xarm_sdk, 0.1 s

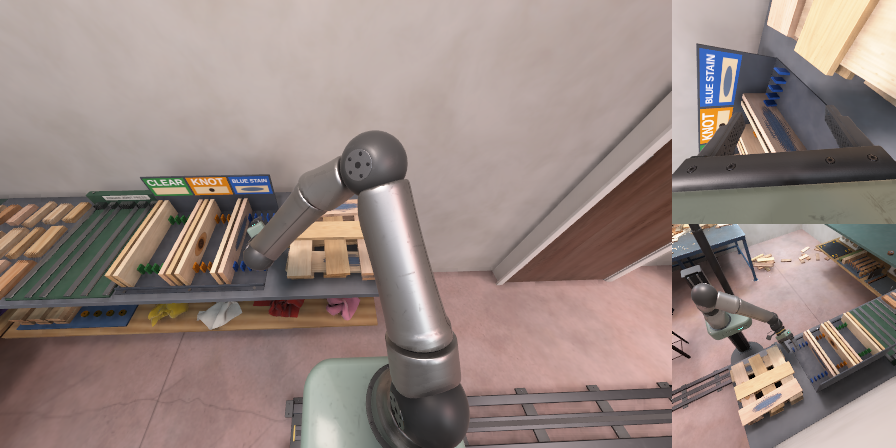R 512 365 145, 80 18 -57, -46 -43 -78, 96. Base. Camera 11 147 739, 67 -2 -74, -3 -100 0
arm.set_servo_cartesian([511.7, 365.1, 144.6, -126.5, -14.8, -66.3])
arm.set_gripper_position(742)
base.move(0.0, 0.0, 0.0)

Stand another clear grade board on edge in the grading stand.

arm.set_servo_cartesian([508.9, 331.4, 145.1, -120.4, -11.8, -72.9])
base.move(0.0, 0.2, 0.0)
